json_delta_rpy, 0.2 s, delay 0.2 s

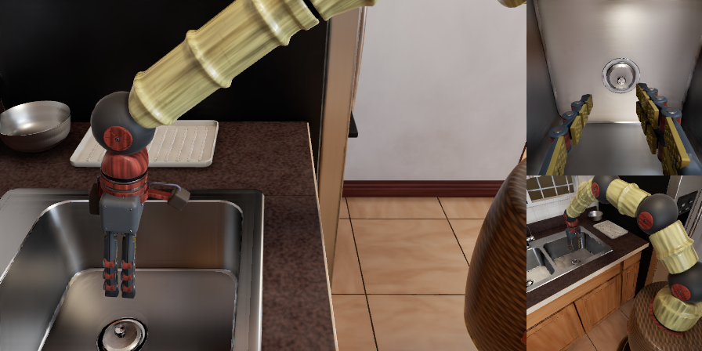R 623 -533 157, 12 -12 -99, 66 75 -1, 60. Camera 837 22 731, -57 -59 -58, -72 70 -1

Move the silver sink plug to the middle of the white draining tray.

{"arm": {"position": {"x": 3.0, "y": -2.9, "z": -23.1}}}
